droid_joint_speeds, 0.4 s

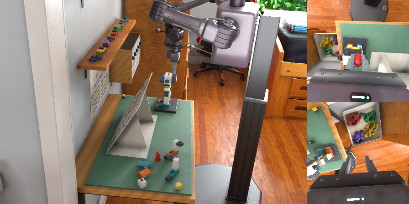R joints 116 57 -129 106 -71 8 -47, 457 -311 250, 0 0 -100, 5 -100 0, 44. L joints 104 1 -108 105 -69 9 23, 353 -60 245, 0 0 -100, -17 99 0, 20. Torso joints 761. Base. Camera -101 1712 954, 27 -85 -45, -94 -32 4

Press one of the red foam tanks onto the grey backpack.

[0.00, 0.00, 0.00, 0.00, 0.00, 0.00, 0.00, 0.60, -0.01, 0.00, 0.00, 0.01, 0.00, -0.01, 0.00, 0.87, 0.000, 0.000, 0.000, 0.000]
